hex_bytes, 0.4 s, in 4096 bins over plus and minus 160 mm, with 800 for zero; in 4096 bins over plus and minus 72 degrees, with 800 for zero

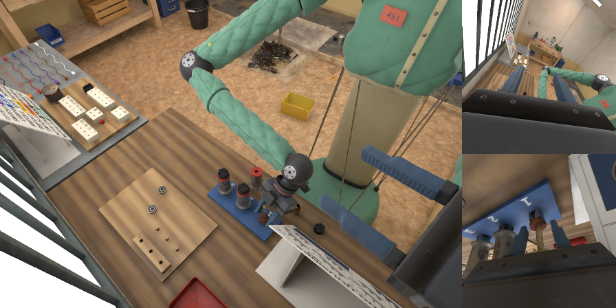R 64 830 387, -42 87 -27, 54 0 -84, 46. L 113 251 153, -65 10 75, 71 -26 65, 60. Base. Camera 888, -4 79 61, 100 5 0

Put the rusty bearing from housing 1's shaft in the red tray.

7FB7FB7FE800800800ECF80080080080080080074C800800800
